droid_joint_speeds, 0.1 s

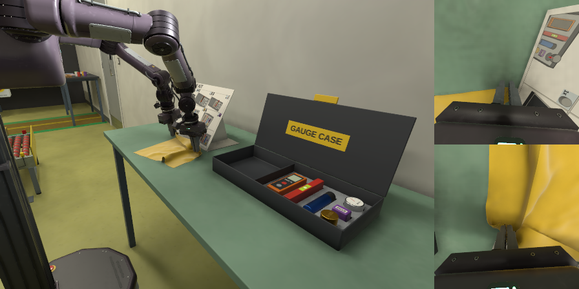R joints 85 18 -123 72 -51 -3 122, 569 -123 844, 17 0 -99, -41 91 -7, 2. L joints 85 17 -124 68 -50 0 65, 582 129 843, 17 0 -99, 97 17 16, 9. Torso joints 819. Base. Camera 84 -957 1229, 54 76 -36, 81 -58 1

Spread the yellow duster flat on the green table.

[0.01, 0.07, -0.01, 0.01, 0.02, 0.01, -0.05, 0.72, 0.01, 0.07, -0.01, 0.02, 0.01, 0.01, -0.05, 0.73, 0.000, 0.000, 0.000, 0.00]
